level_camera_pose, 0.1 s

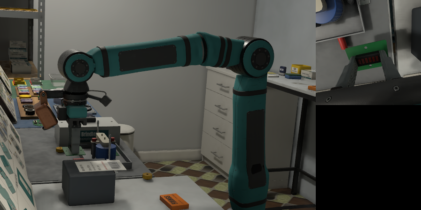R -209 391 1275, 0 100 0, 34 0 -94, 43. Base. Camera 465, 1 20 98, 100 -6 0
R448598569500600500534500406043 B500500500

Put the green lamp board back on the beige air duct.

R451584574500600500556500417033
